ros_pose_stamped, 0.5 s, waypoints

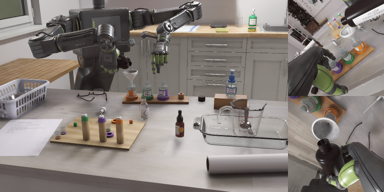R 383 -88 172, -76 62 -21, 7 -24 -97, 48, tips 17 16 124, 22 79 126, 4 80 126, -13 76 122, -28 72 109. L 460 73 115, 15 -15 -98, -69 69 -21, 54, tips 15 0 124, 15 -93 125, 6 -44 74, -10 -40 66, -21 -39 60. Base. Camera 1732 -747 512, -81 48 -32, 52 86 -3
right_pose: {position: {x: 0.3832, y: -0.0876, z: 0.1720}, orientation: {x: -0.724, y: -0.282, z: 0.308, w: 0.549}}
right_gripper: {position: 0.0481}
right_thumb: {thumb_x: 0.0165, thumb_y: 0.0162, thumb_z: 0.1243}
right_index: {index_x: 0.0222, index_y: 0.0787, index_z: 0.1255}
right_middle: {middle_x: 0.0043, middle_y: 0.0798, middle_z: 0.1261}
right_ring: {ring_x: -0.0129, ring_y: 0.0762, ring_z: 0.1219}
right_little: {little_x: -0.0278, little_y: 0.0723, little_z: 0.1094}
left_pose: {position: {x: 0.4603, y: 0.0735, z: 0.1147}, orientation: {x: -0.379, y: 0.919, z: -0.099, w: 0.042}}
left_gripper: {position: 0.0535}
left_thumb: {thumb_x: 0.0151, thumb_y: 0.0002, thumb_z: 0.1245}
left_index: {index_x: 0.0147, index_y: -0.0931, index_z: 0.1251}
left_middle: {middle_x: 0.0064, middle_y: -0.0435, middle_z: 0.0738}
left_ring: {ring_x: -0.0097, ring_y: -0.0403, ring_z: 0.0658}
left_little: {little_x: -0.0210, little_y: -0.0390, little_z: 0.0597}
base: {forward: 0.0000, left: 0.0000, turn_left: 0.000}

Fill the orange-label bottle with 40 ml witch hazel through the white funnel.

right_pose: {position: {x: 0.3817, y: -0.0880, z: 0.1611}, orientation: {x: -0.737, y: -0.335, z: 0.240, w: 0.536}}
right_gripper: {position: 0.0337}
right_thumb: {thumb_x: 0.0208, thumb_y: 0.0679, thumb_z: 0.1031}
right_index: {index_x: 0.0206, index_y: 0.0487, index_z: 0.1174}
right_middle: {middle_x: 0.0047, middle_y: 0.0609, middle_z: 0.1213}
right_ring: {ring_x: -0.0124, ring_y: 0.0696, ring_z: 0.1209}
right_little: {little_x: -0.0277, little_y: 0.0721, little_z: 0.1094}
left_pose: {position: {x: 0.4604, y: 0.0739, z: 0.1147}, orientation: {x: -0.379, y: 0.919, z: -0.099, w: 0.042}}
left_gripper: {position: 0.0534}
left_thumb: {thumb_x: 0.0152, thumb_y: 0.0002, thumb_z: 0.1245}
left_middle: {middle_x: 0.0064, middle_y: -0.0439, middle_z: 0.0735}
left_ring: {ring_x: -0.0097, ring_y: -0.0404, ring_z: 0.0656}
left_little: {little_x: -0.0213, little_y: -0.0389, little_z: 0.0596}
base: {forward: 0.0000, left: 0.0001, turn_left: 0.000}
